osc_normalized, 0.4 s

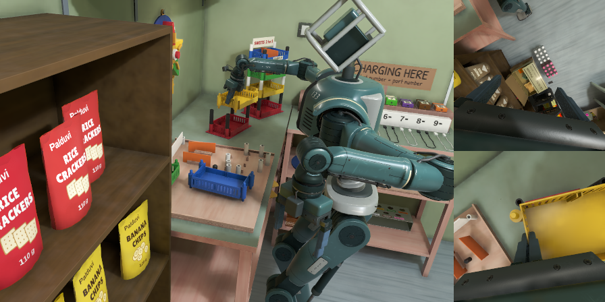R 513 -475 1007, 27 -10 -96, -32 -95 0, 2. L 121 558 1044, 1 0 -100, -79 61 -1, 110. Base. Camera 156 1295 1580, 17 -89 -42, -97 -22 7

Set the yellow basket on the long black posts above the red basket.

[0.001, -0.004, -0.042, 0.000, 0.000, 0.000, 1.00, 0.000, 0.000, 0.000, 0.000, 0.000, 0.000, -1.00, 0.000, 0.000, 0.000]
